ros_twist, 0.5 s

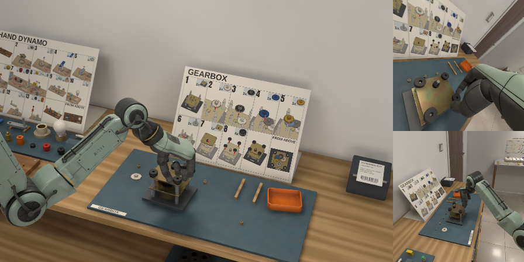R 479 -375 979, 1 -2 -100, 43 -90 2, 10, tips 20 36 149, 21 78 151, 8 52 89, -13 48 80. Camera -777 -712 1944, 83 19 -53, 25 -97 4

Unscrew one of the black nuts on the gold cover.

twist: {linear: {x: 0.001, y: -0.001, z: 0.000}, angular: {x: 0.01, y: -0.01, z: 0.78}}
gripper: {position: 0.000}
thumb: {thumb_x: 0.002, thumb_y: 0.026, thumb_z: -0.007}
index: {index_x: 0.004, index_y: -0.026, index_z: -0.007}
middle: {middle_x: 0.000, middle_y: -0.001, middle_z: -0.016}
ring: {ring_x: 0.000, ring_y: 0.000, ring_z: -0.012}
